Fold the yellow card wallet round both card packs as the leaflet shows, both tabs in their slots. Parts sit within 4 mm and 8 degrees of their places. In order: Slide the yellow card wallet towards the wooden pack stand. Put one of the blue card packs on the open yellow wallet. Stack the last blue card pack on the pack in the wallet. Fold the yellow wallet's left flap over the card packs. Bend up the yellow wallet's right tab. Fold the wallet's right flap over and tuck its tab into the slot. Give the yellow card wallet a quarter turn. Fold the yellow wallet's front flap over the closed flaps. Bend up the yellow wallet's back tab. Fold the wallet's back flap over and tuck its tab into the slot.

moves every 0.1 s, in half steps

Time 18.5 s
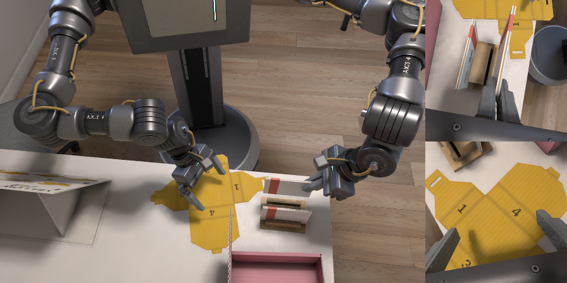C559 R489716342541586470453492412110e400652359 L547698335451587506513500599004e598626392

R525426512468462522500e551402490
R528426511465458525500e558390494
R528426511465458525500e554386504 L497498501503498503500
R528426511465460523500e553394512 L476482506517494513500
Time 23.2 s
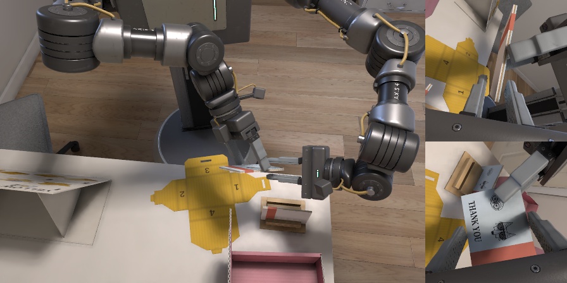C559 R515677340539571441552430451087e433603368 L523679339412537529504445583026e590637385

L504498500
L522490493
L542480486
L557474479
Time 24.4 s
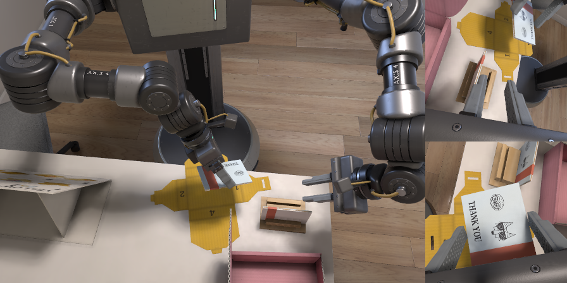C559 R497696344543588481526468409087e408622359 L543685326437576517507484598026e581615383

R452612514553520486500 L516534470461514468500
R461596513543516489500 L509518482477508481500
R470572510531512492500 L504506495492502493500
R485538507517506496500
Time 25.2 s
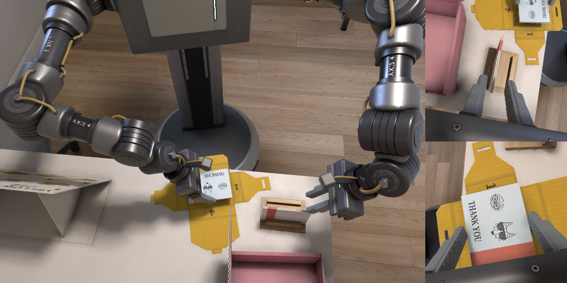C559 R488718347550586506512500401087e395643359 L546690322450587506513500599026e582612385

R500516500
R498530499
R498530499
R500522500 L502504501
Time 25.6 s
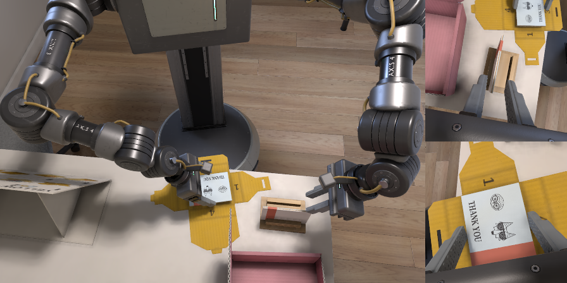C559 R488724347550586506512500401087e395647359 L546690322450587506513500599026e582612385

R500514500e502506501 L509524499
R500512500e502502501 L517544500e501534492
R500508500 L517558500
R500502500500502500519 L511560498
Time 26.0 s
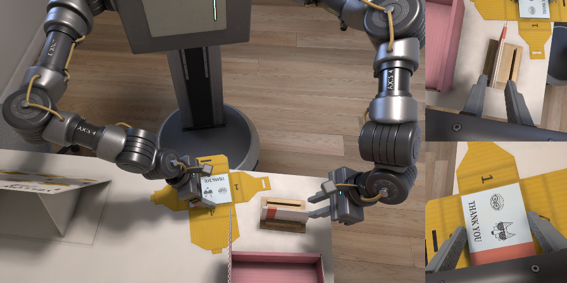C559 R488726347550586506511500401087e396648359 L548700321450587506513500599026e583618383

R500498500 L500550500
L489540502
L481536504
L482532502500500500474
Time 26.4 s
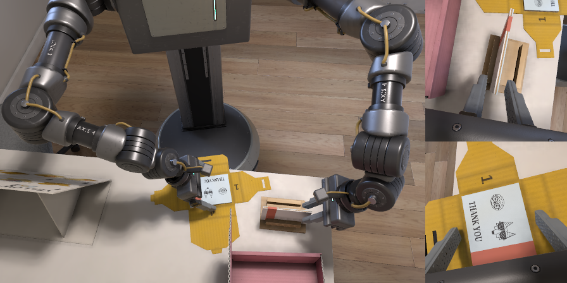C559 R488726347550586505511500401106e396648359 L546709322450587506513500599026e583624382

L489520502
hold
hold
hold
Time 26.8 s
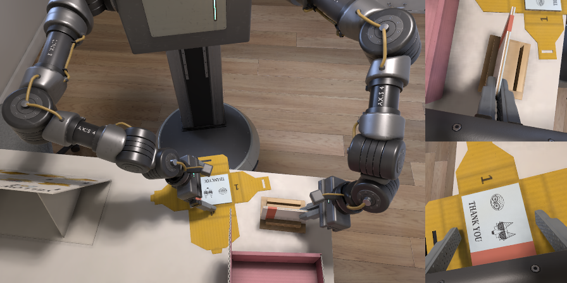C559 R488726347550586505511500401106e396648359 L545710322450587506513500599004e583626382

hold
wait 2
R500496500
R496476500
R496450500497498501504 L500500500
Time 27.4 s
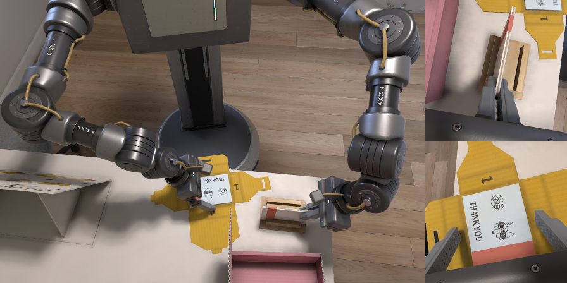C559 R487724347550586505511500401106e395646359 L545710322450587506513500599004e583626382

R502428501483494504500
R512414502469488508500 L500496500
R529404503455482513500 L502478501
R542398503445478515500 L499458502
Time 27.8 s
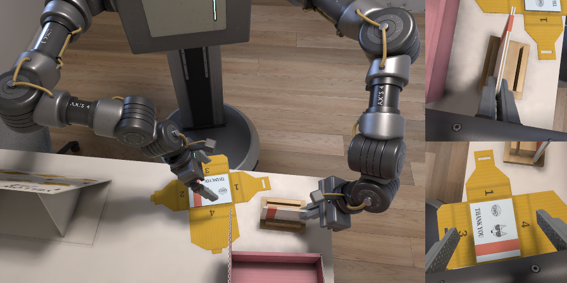C559 R490706347546589491520480404110e399631358 L545709322450587506513500599004e583625382

R549394506440476516500 L496442509
R549394506442478516500e587384525 L491438518504500501500
R549392506440478518500 L475442525518494513500
R549394506442478516500 L460452532534488528500
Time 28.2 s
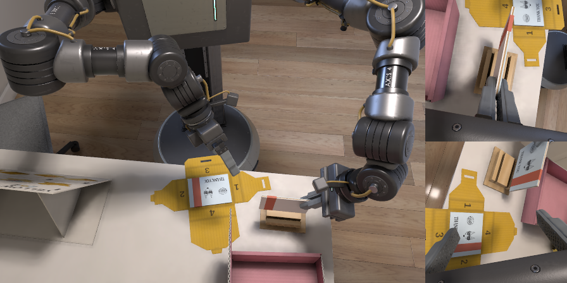C559 R501683348539582459539445427110e417607363 L543696325447584510511495599004e584618384

R544406504449480515500 L452460537542484535500
R535424503459484512500 L446458539543482538500
R518458503476490506500 L446454539541482537500
L446452541544484536500
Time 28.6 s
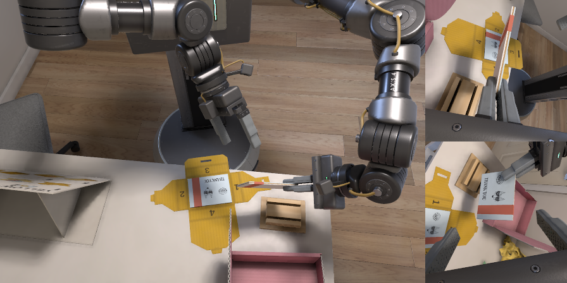C559 R508667349539571441552430451110e429593371 L532687333425561525503466594004e587624385

R498500499 L450458535540486535500
L457464529535486531500
L476476517521492519500
hold
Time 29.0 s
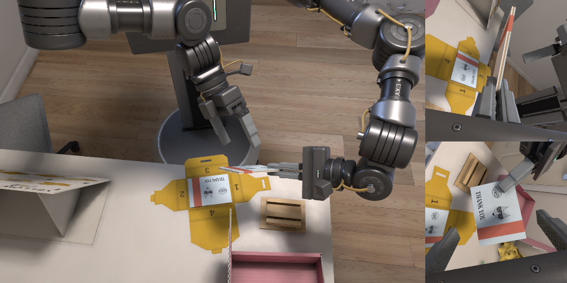C559 R508667349539570441552430451110e429593371 L523679339412538529504445583004e593635387

hold
hold
hold
hold
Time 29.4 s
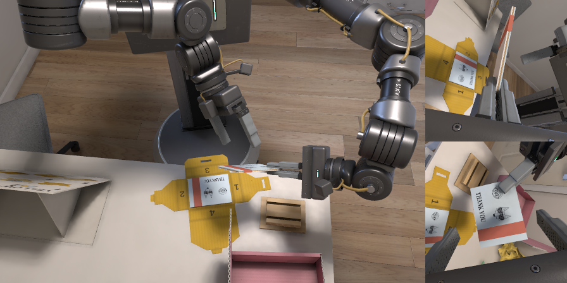C559 R508667349539570441552430451110e429593371 L523679339412538530505445583004e593635387

R512516485
R520530471500502500500
R522536466
R520532471
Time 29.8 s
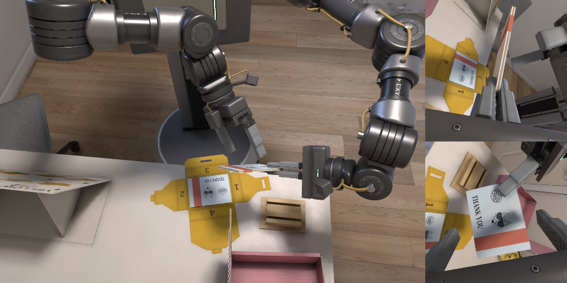C559 R511672344538571440552430451110e431599369 L523679339412538530504445583004e593635387

R516528476
R511522483500500500475
R506512490
hold
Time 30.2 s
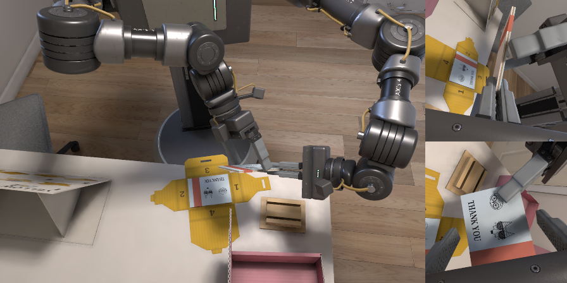C559 R514677340538571441552430451103e433604367 L523679339412538530505445583004e593635387

hold
hold
hold
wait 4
L499502502500500500522
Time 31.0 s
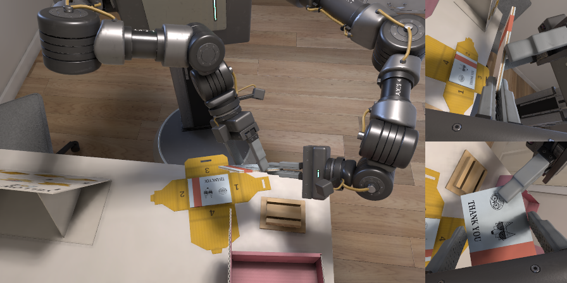C559 R514677340538571441552431450087e433604367 L523679339412537530505445583004e593635387

hold
hold
hold
hold
hold
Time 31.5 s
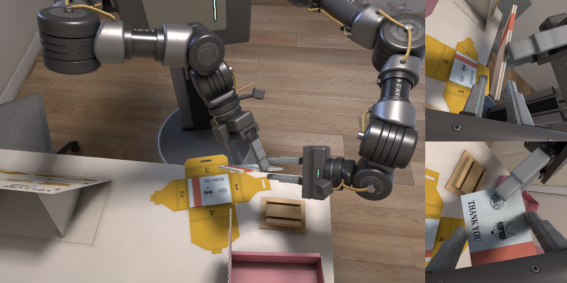C559 R514677340538571441552430451087e433604367 L523679340412537530505445583026e593635387

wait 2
L503496499
L523488491
L546480486
L563478481
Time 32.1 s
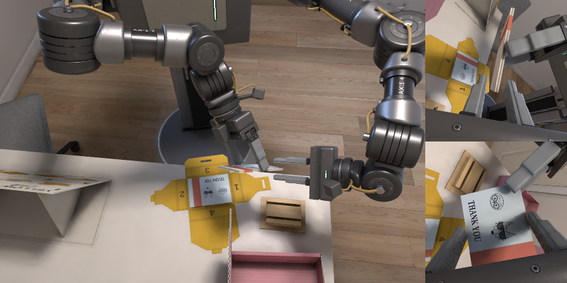C559 R514677340538571441552430451087e433604367 L528677338412537530505445583026e592631387

R497504501503500499500 L567484483501496496540
R483526506519506496500 L541508494505480482540
R464552510535514492500 L512538509510462468540
R453572512548520486500 L500556517511454459537
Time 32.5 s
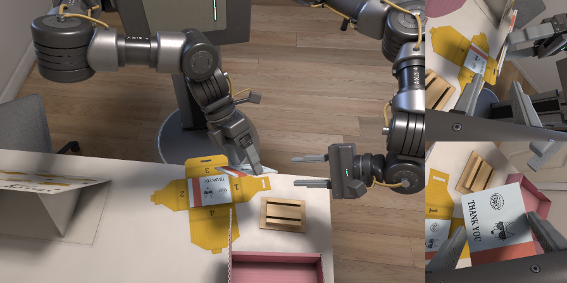C559 R510683341538577448547436439087e428608365 L537679337414547519486442580047e599630392

R450580513553522484500 L499560519510450457500
R447582514555522485500 L497562520510450457500
R445580515557522485500 L497562520512450457500
R445580515558522484500 L496564522512448457500
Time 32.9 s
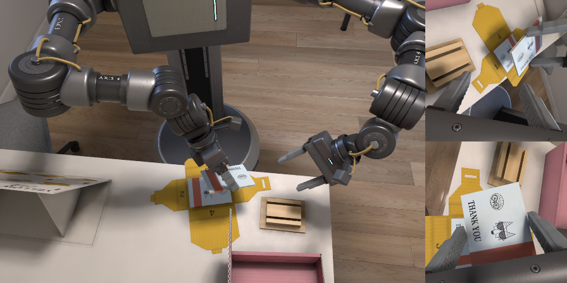C559 R499701344541588477528464411087e411624358 L536693341431572494441448562070e610639403

R447576514555520485500 L498562523511450459500
R454570514551518485500 L499564525512450457500
R463556512541516488500 L501562526512450457500
R476534506524510494500 L500562528512450457500
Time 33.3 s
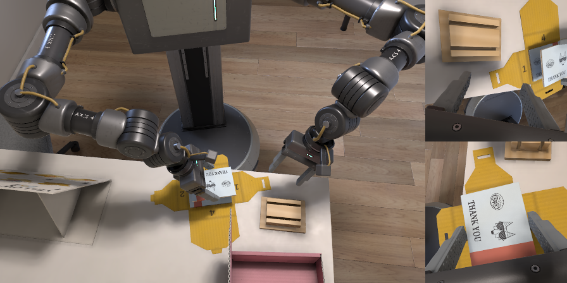C559 R489716347549587504513497401087e397641358 L536706347462591481410468529070e608640400

L500560528512450457500e436480437
R502500501500500500500e501494498 L501556530511452459500e418460428
R502498501 L505548527510456463500e408450433
L502530516506472474500e435464456
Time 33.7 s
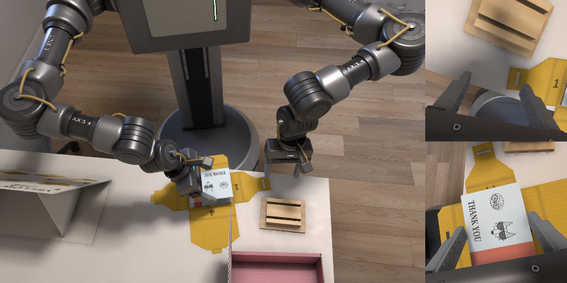C559 R489717347550587506511500401087e396642358 L536719353497598481400496493070e592633387

L502510505
hold
hold
hold
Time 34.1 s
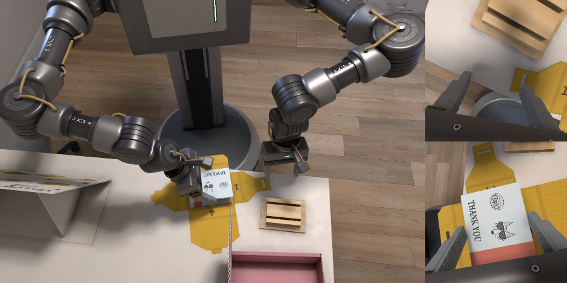C559 R489717347550587505511500401087e396642358 L537720353502598482401500489070e589632385

hold
R496500499 L496500500
R498500499
L497500501
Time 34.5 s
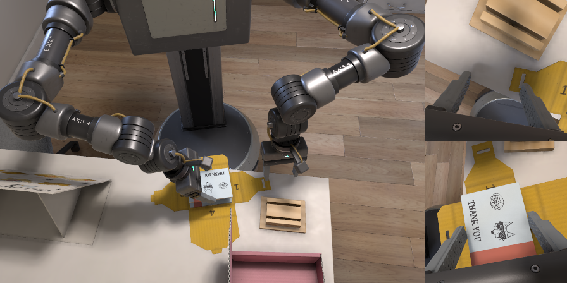C559 R488717347550587505511500401087e395642358 L536720353502598482401500489070e588632384

hold
hold
hold
R499516502
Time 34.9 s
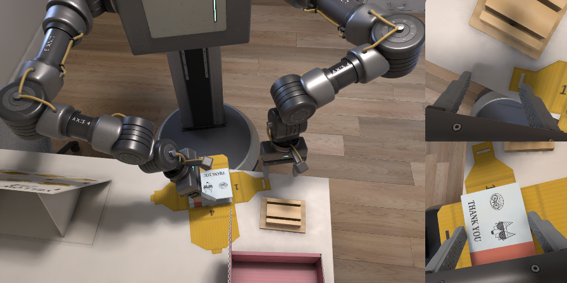C559 R488717347550587505511500401087e395642358 L536720353502598482401500489070e588632384

R499532502
R497534501501500498500
R498524499
R498518499 L500500500500498500500
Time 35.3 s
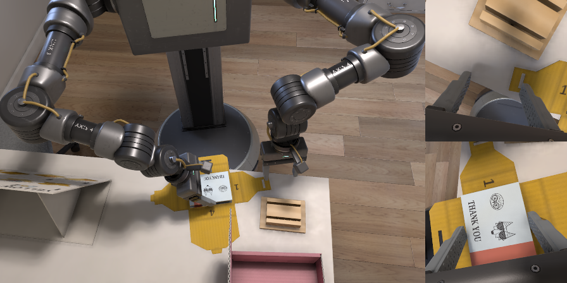C559 R488723347550586506511500401087e395647359 L536720353502598482401500489070e588632384

R500512500
R502506501
R502502501500500500519
hold
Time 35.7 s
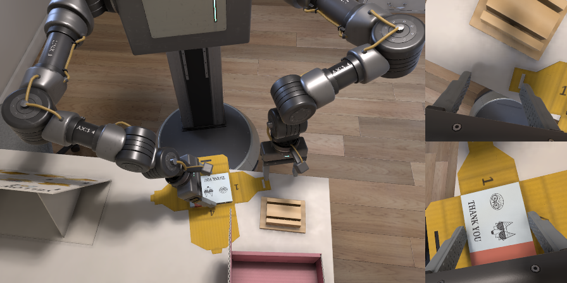C559 R488725347550586506511500401087e396648359 L536720353502598482401500488070e588632384

hold
hold
hold
hold
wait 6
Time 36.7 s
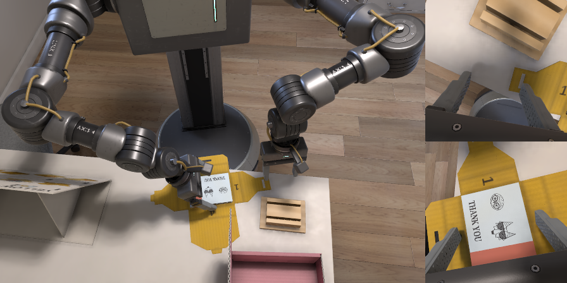C559 R488725347550586506511500401106e396648359 L536720353502598482401500488070e588632384

R496500500
R473500498
R451500494
R439500492
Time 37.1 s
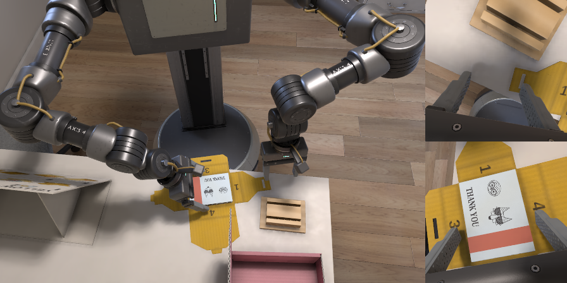C559 R481725346550586506511500401106e391648360 L536720353502598482401500488070e588632384

R440504494
R461512496
R484518498
R496514500
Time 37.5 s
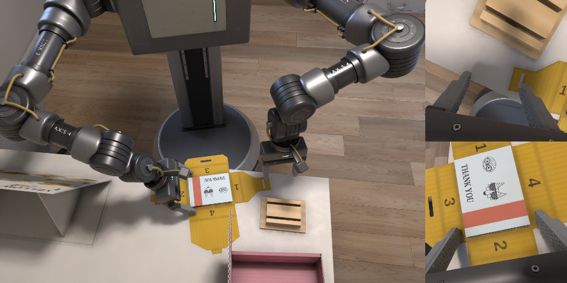C559 R474727345551586506511500401106e383648361 L536720354502598482401500488070e588632384

hold
hold
hold
L520518499520500493500e478484490
L537534499535498486500e457480477
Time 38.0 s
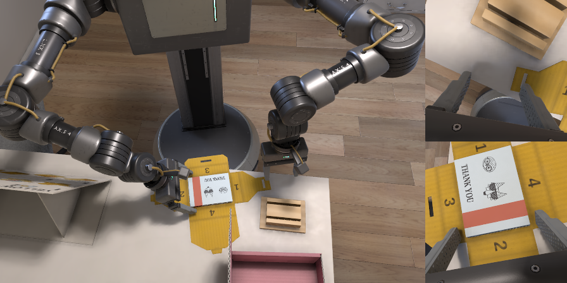C559 R474727345551586506511500401106e383649361 L538722354505599488401503488070e586631383

L527532497528498489500e457482479
L510528497513498494500
L496516499505500498500
L489506500
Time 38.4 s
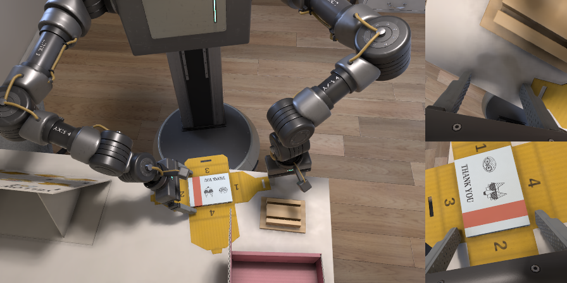C559 R474727345551586506511500401106e383649361 L541727353510599502401510488070e580630380

L490504498
L492502499500500500500
L494496500
L494490498
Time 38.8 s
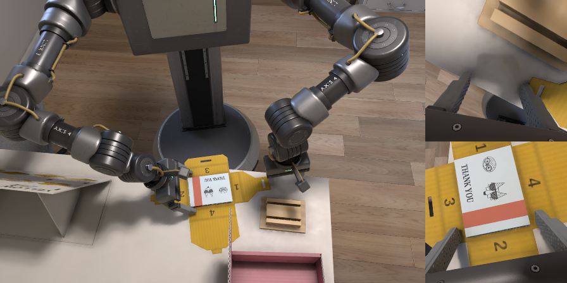C559 R474727345551586506511500401106e383649361 L540727353510599502401511488069e579629380

L494484498
L494480498e497476501
L492478499499500504500e503476503
L490478498499500508500e512480509
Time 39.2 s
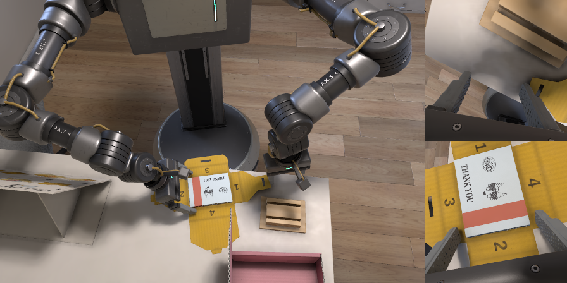C559 R474727345551586506511500401106e383648362 L540723353510599502401510488069e579625380

L488482498497500518500e537492521
L484484496497500531500
L474484496494500549500
L467486496492500561500
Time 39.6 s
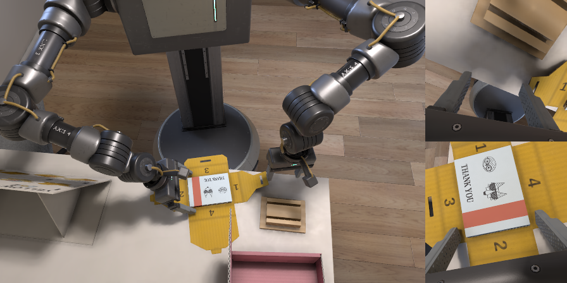C559 R474727345551586506511500401106e383648362 L537719353488599499401488488069e591626387

L464490495493500557500
L464496495494500545500
L474500494496500526500
hold
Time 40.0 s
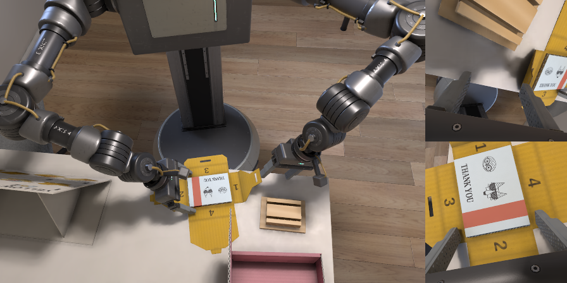C559 R474727345550586506511500401106e383648361 L531717352457590495410457489070e604634396

hold
L498502499
L498500499
L484500498499500504500
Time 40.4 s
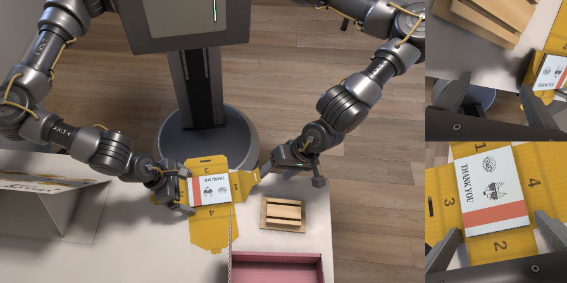C559 R474727345551586506511500401106e383648362 L530718352457590495411456489070e603635396

L465500495499500508500
L457498494499500508500
L458494492
L459488495499500502500
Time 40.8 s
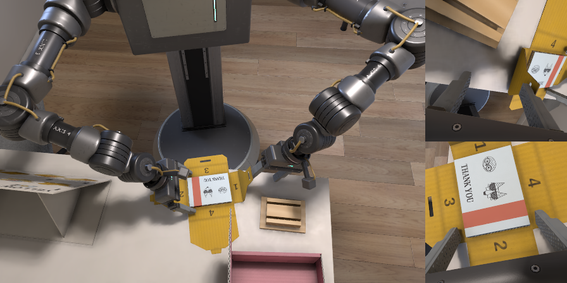C559 R474727345551586506511500401106e383648362 L522717351452588495413452490070e601637393

L459484495e477488481
L457486494e472490479
L454492491e469492475
L452500492
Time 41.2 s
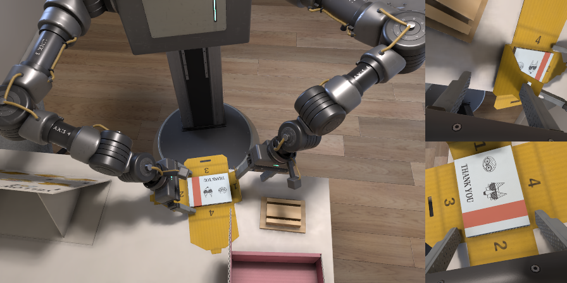C559 R474727345551586506511500401106e383648361 L513714350452588494413452490070e595635389

L452504492
L453514495
L455522494
L462530494501500496500
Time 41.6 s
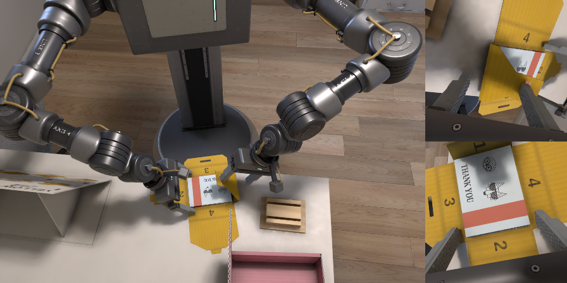C559 R474727345551586506511500401106e383648362 L503717349452588494413452490070e587637383

L472532496502500494500
L484522498
L496508499499500497460
L501500498498500499460
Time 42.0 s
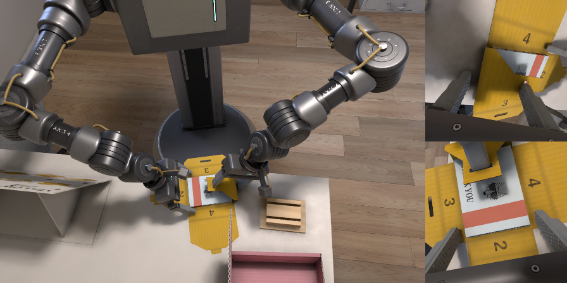C559 R474727345551586506511500401106e383648362 L499721348455589495412455489070e582639380

L500500500500500500460
hold
L501502498500500500474
L501500498
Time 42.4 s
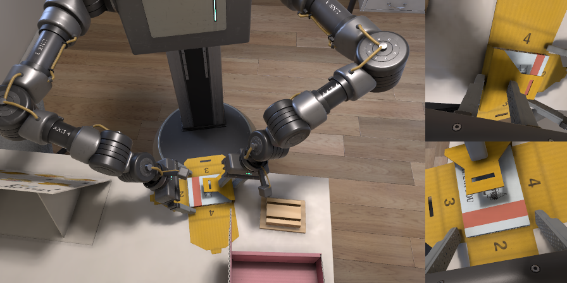C559 R474727345551586506511500401106e383648362 L499721348455589495412455490030e582639380

hold
hold
L500502500
L500508500501500498500
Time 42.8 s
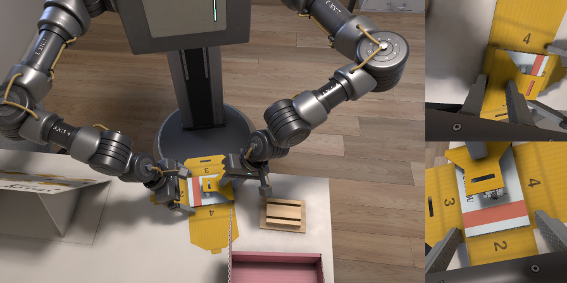C559 R474727345551586506511500401106e383648362 L499721348455589495412455490029e582639380

R500506500 L500514500501500496500
R490488498 L501518498501500496500
R477470498501504503460 L501516498501500496500
R470464495502520505460 L500510500
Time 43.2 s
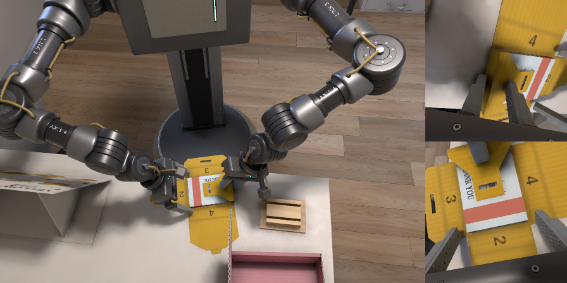C559 R471724345550586505510500401106e381646362 L499724348457590496411457489029e580640380

R464474495505536508460
R460488493509550510500
R460496493510558512464 L500506500501500498500
R460500493510560512500
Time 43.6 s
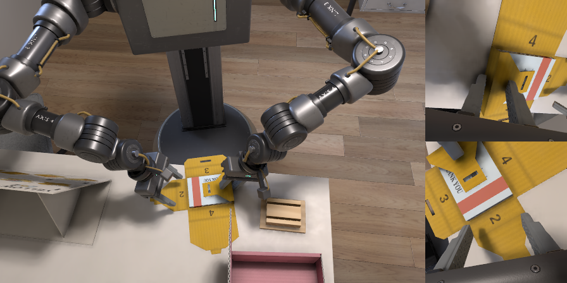C559 R463720344543590494475506403066e375643364 L499724348457590495410457489029e580640379

R459500495508560512500e493484502
R457502494510562512500
R456502496510562512500
R456500496510562512500
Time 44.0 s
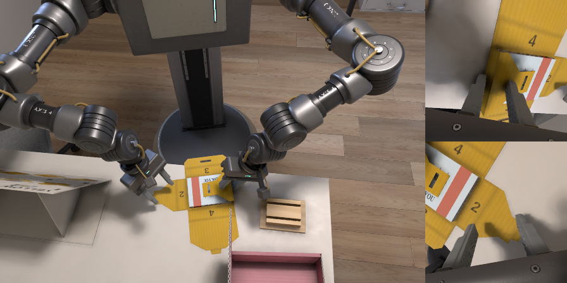C559 R454720343530594484434508425055e375640364 L499724348457590495410457489029e580641379

R456500496510562514500
R456500496510562514500e522476493 Le496502499
R458500499510562512500e522460493
R458500499510560512500e526450493 Le499496497
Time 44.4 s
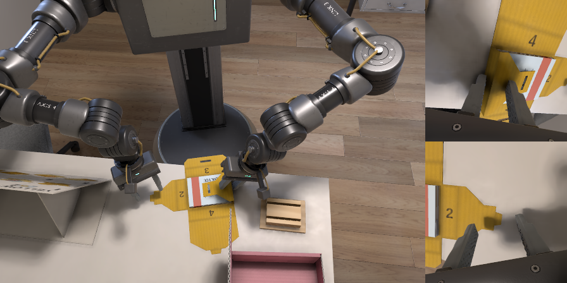C559 R444720342512597481407504463055e378635363 L499724348457590495410457489029e580641379

R461500500508554512500e526458495
R477498500506532507500e516476498
R492502499503512503500
hold
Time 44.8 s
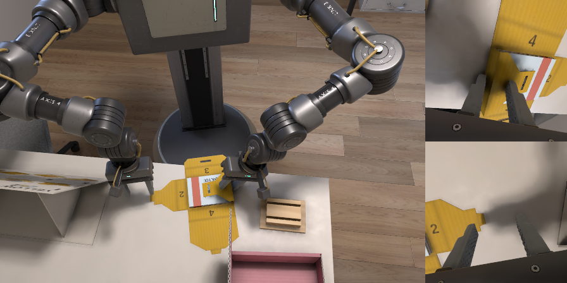C559 R439720342502599483401500488055e382629362 L499724348457590495410457489029e580640379

R500500500
R498502499501500503500
R489510496510500514500e537478493
R477518493519502529500e578464487
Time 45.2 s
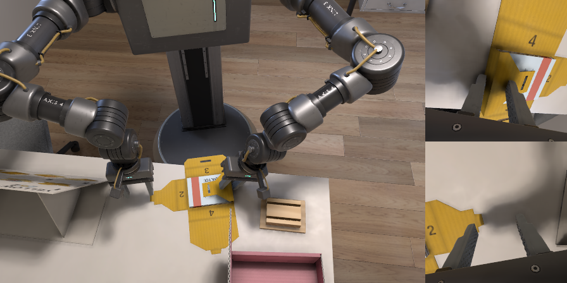C559 R438721342498599486401496488055e385628361 L499724348457590495410457489029e580640379

R478518491520504531500e584470487
R483516494514504525500e566492491
R489518496508502514500
R496520499
